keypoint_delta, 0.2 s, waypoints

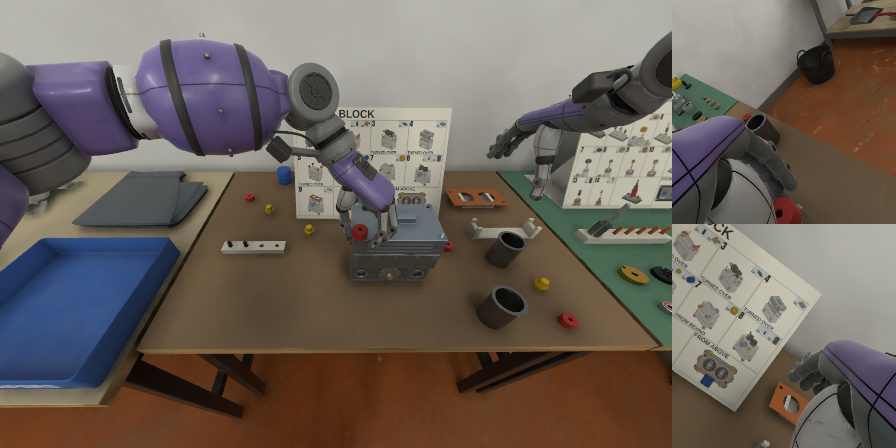R 319 220 353, 0 100 0, 0 0 100, 96, tips 15 -20 119, 21 113 120, 4 114 121, -12 115 117. L 45 291 267, -4 100 -4, -92 -2 40, 35, tips 15 -23 125, 25 -70 126, 9 -75 127, -10 -42 59. Base. Head 0 45. Camera 1264, 0 71 71, 100 0 0

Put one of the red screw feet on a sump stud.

R501501502499500499498500499t500501500i500500500m500499500r500500500 L495499506522500455506499550t500499500i500500500m495510497r500500500 B500500500 E500499
